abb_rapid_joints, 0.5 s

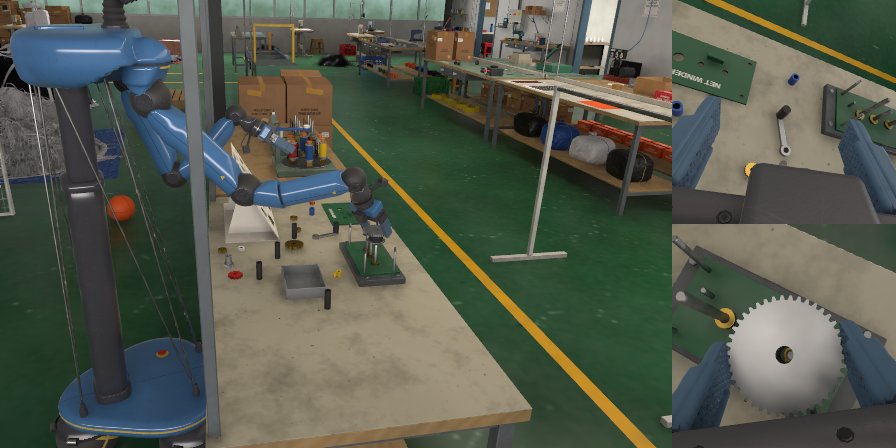R joints 30 40 65 26 -84 129, 693 -457 953, 51 21 -84, 39 -92 1, 81. L joints -23 14 126 0 -83 17, 581 4 1108, 77 -33 -54, -22 -94 25, 94. Torso joints 686. Base. Camera -159 -1866 1621, 42 83 -37, 90 -44 3
T_ROB_R: MoveAbsJ [29.9,39.6,65.4,25.7,-83.8,129.4], vmax, fine, tool0;
T_ROB_R: g_MoveTo 81.4;
T_ROB_L: MoveAbsJ [-22.9,14.4,126.3,-0.1,-83.5,17.5], vmax, fine, tool0;
T_ROB_L: g_MoveTo 94.0;
Set_torso [686.0];
Set_base [0.0,0.0,0.0];

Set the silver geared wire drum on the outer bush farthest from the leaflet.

T_ROB_R: MoveAbsJ [30.3,39.9,62.6,26.3,-82.3,127.7], vmax, fine, tool0;
T_ROB_R: g_MoveTo 71.4;
T_ROB_L: MoveAbsJ [-22.9,14.3,126.4,-0.1,-83.5,17.4], vmax, fine, tool0;
Set_base [0.1,-0.2,0.0];
